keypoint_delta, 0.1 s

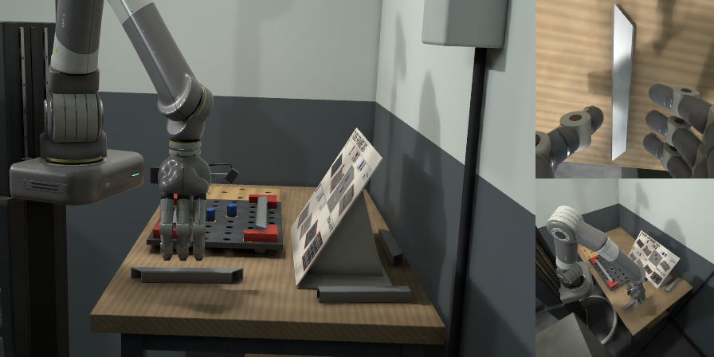R -148 418 1345, 0 100 0, 6 0 -100, 44, tips 0 -35 176, 30 33 178, 0 33 178, -30 33 178. Base. Camera 483, 1 21 98, 100 -4 0

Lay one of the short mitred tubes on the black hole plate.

R501504501500500504501500495t500500500i500500500m500500500r500500500 B500500500
